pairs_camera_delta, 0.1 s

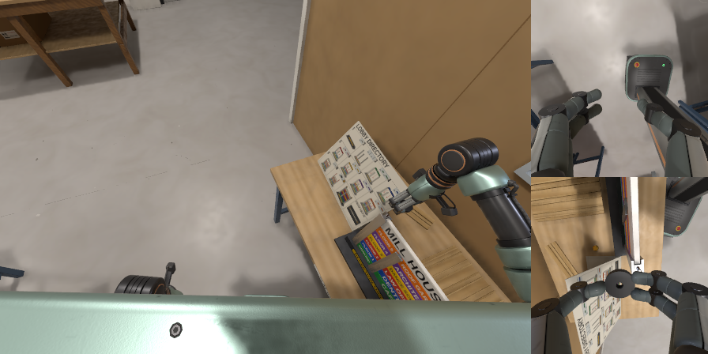R 417 88 630, 0 55 83, -96 25 -16, 30, tips 0 -26 129, 12 22 130, -12 21 130. L -250 360 603, -3 55 83, 100 7 -1, 49, tips 0 34 146, 12 -32 146, -12 -32 146. Base. Camera 942, 0 -55 -83

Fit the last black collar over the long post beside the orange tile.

R: position x=+1 y=+1 z=+0 rotation rx=+0.1 ry=-0.2 rz=+0.1 grip=-15 thumb thumb_x=+0 thumb_y=+3 thumb_z=-1 index index_x=+0 index_y=-2 index_z=-1 middle middle_x=+0 middle_y=-2 middle_z=-1 | L: position x=+1 y=+0 z=-1 rotation rx=+0.1 ry=-0.2 rz=+0.1 grip=+1 thumb thumb_x=+0 thumb_y=+0 thumb_z=+0 index index_x=+0 index_y=+0 index_z=+0 middle middle_x=+0 middle_y=+0 middle_z=+0 | base forward=+7 left=+24 turn_left=+2.7
